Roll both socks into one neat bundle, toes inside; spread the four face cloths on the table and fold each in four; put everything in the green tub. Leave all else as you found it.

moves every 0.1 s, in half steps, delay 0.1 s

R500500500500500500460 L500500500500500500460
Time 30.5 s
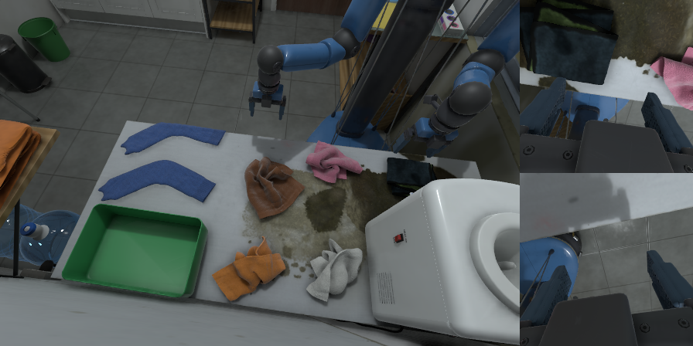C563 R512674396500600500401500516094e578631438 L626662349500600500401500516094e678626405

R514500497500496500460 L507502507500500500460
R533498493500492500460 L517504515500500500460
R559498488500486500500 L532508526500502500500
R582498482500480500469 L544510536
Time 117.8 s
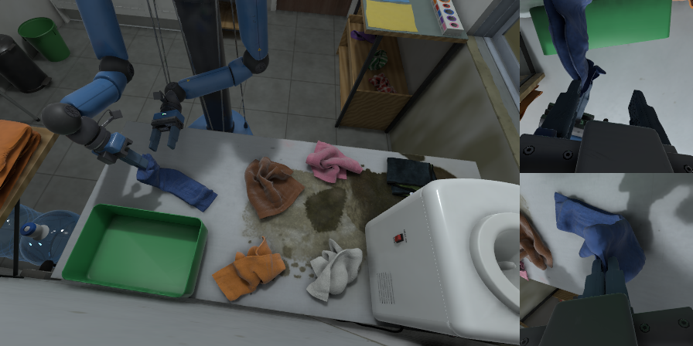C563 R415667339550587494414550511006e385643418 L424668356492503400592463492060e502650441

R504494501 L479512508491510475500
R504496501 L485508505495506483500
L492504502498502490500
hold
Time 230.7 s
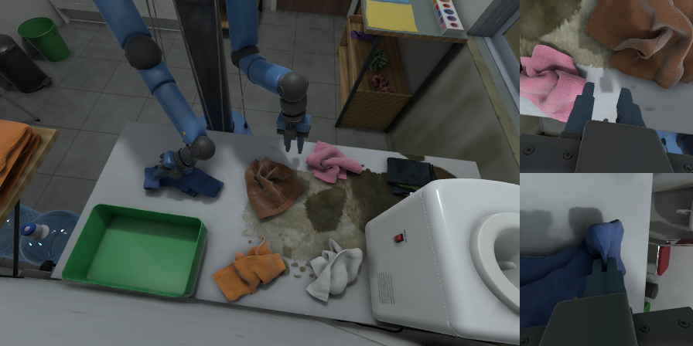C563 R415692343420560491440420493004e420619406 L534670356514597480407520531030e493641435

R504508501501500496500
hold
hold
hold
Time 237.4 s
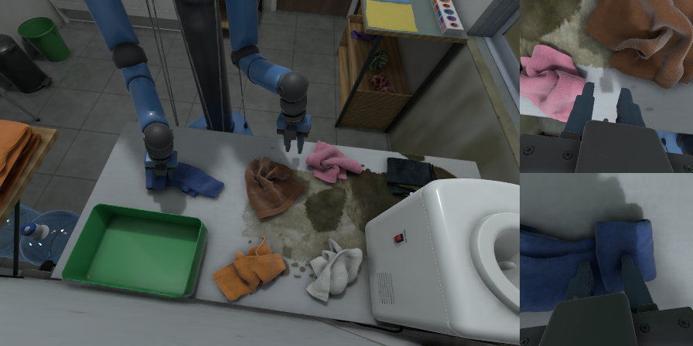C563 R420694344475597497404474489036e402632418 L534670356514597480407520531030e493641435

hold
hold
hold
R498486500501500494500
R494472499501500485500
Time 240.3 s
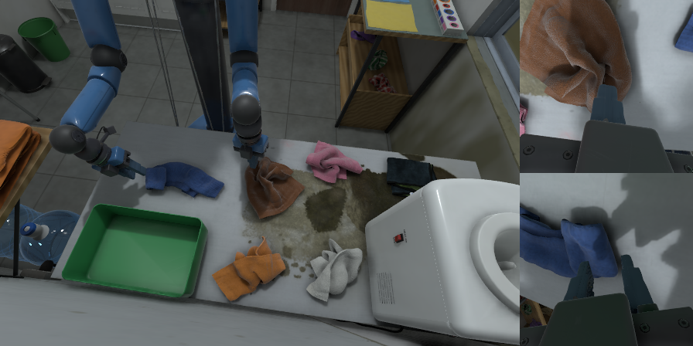C563 R402686342538593504408538489036e384634419 L495676343508599489408511536000e491640426

L410512469507504505500
R500500500 L410512469505502505500
R502504500 L408512469505502507500
R506506501 L411514471507504507500
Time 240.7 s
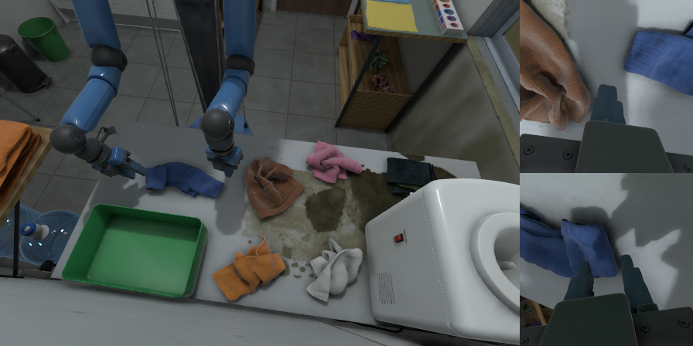C563 R402687342538593504408538489036e384634419 L478678337505600494408507538000e489639418

R512510500500498500500 L413516470507504507500
R514512499500496500500 L417518472507504507500
R514514499500496500500 L432518477
R514514499500496500500 L449518481
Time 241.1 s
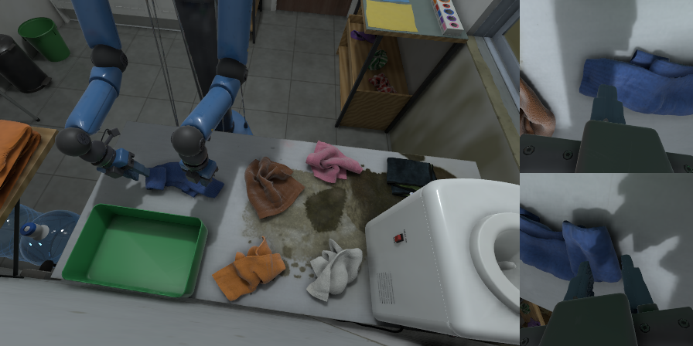C563 R405689341537593505408538487036e384634419 L459682331501600499409501541000e483636408

R510516500 L460524485
R508516500 L465530487
R506518501 L469536486
R504520501 L473538487
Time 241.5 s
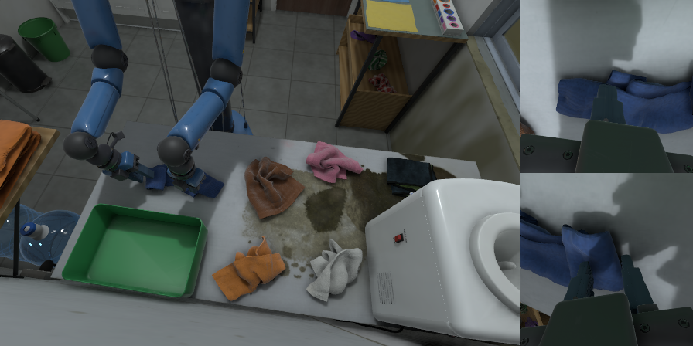C563 R407693341537593505408538486036e385634418 L450688327501600499409501541000e479633403

R502516500 L478532490
R500510500 L484522493
R500504502 L491512498
R500502502 L498502500
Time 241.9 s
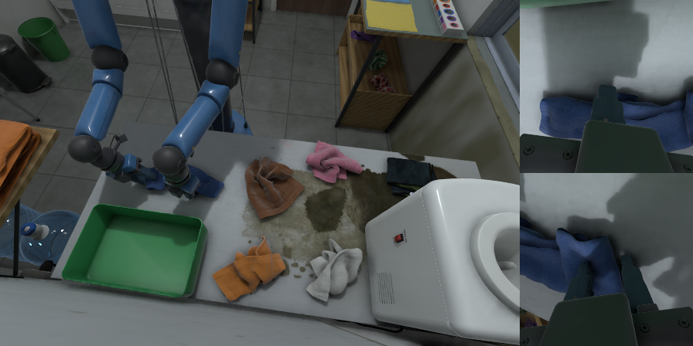C563 R407696341537593506409538486036e385634418 L446695325500600499409501541000e476632400

hold
hold
hold
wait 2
L500498500
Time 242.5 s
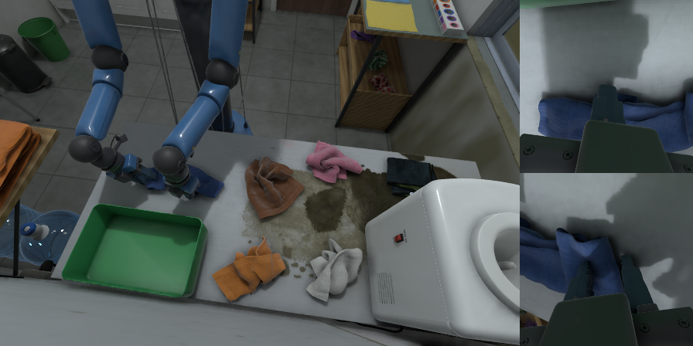C563 R407696341537593505409538486036e385634418 L446695325500600499409501541000e476632400

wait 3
R502502500500500500464
R504504501
R507502503
R509502502
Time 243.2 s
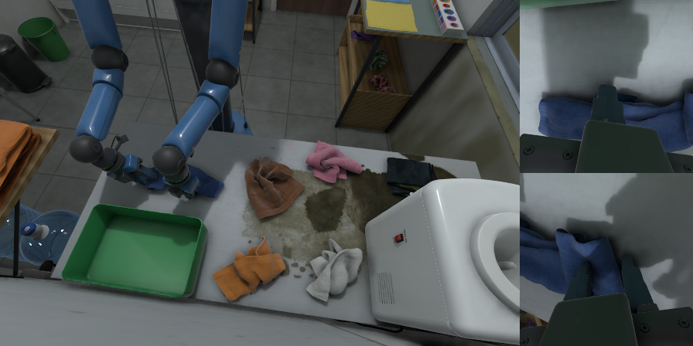C563 R408696341537593505408538486030e385634418 L446695325500600499409501541000e476631400

R509500502
R509500502
R506502501
R504502501
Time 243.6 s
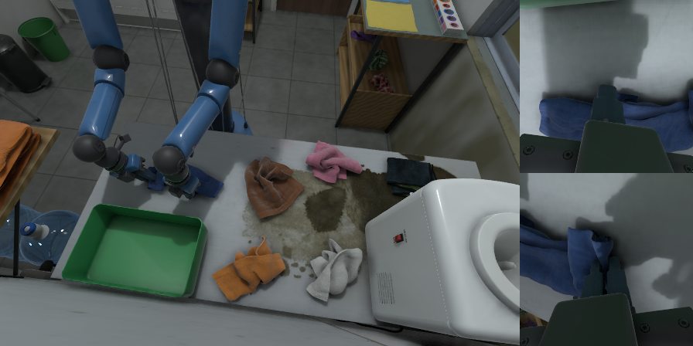C563 R410696342537593505408538486009e386634418 L446695325500600499409501541000e476631400

R504500501
hold
hold
hold
hold
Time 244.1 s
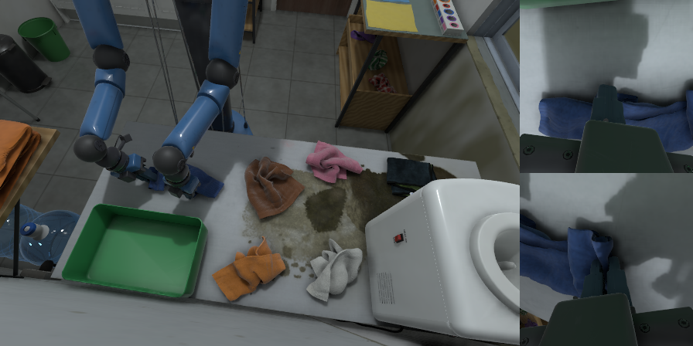C563 R410696342537593505408538486009e386634418 L446695325500600499409501541000e476631400

hold
L500504500
L500508500
L502512500
L502516500
L502516500
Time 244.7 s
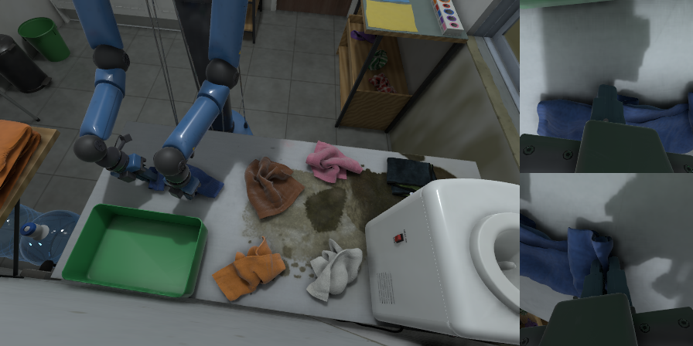C563 R410696342537593505408538486009e386634418 L446696325500600499409501541000e476631399

L500510500
L500504500
hold
hold
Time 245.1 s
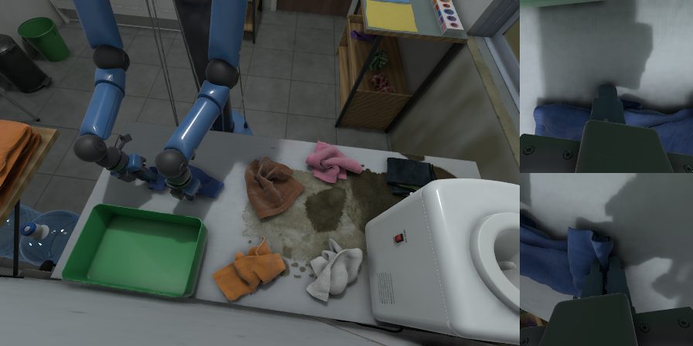C563 R410696342537593505409538486009e386634418 L446698325500600499409501541000e476631399

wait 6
L506502499
L514502497
L522504496
L527502495
L529502494
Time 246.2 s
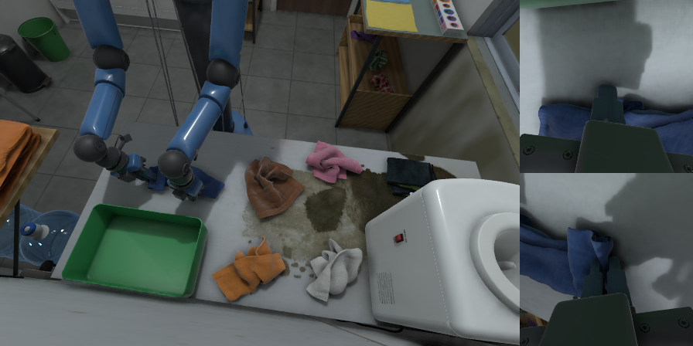C563 R410696342537593505409538486009e386634418 L448699325500600499409501541000e477631399

L531504494
L531502494
L529502494
L524502495
